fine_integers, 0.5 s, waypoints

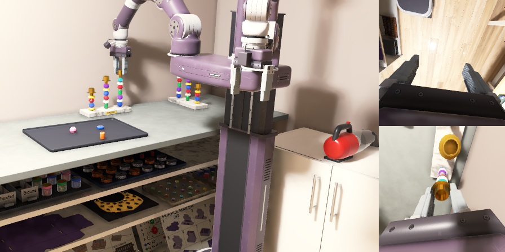R 22 -678 201, -1 1 -100, 34 -94 -1, 36. L 324 364 309, 0 0 -100, 0 100 0, 94. Base. Camera 1281 1111 534, -67 -69 -26, -72 69 5
2235,-67782,20146,-30845,-5418,61,3596,32396,36384,30890,-1,-31405,1,9400,0,0,0

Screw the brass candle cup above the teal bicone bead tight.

2203,-67809,20136,-24451,-19596,-52,3596,32381,36371,30890,-1,-31406,-3,9400,12,8,0
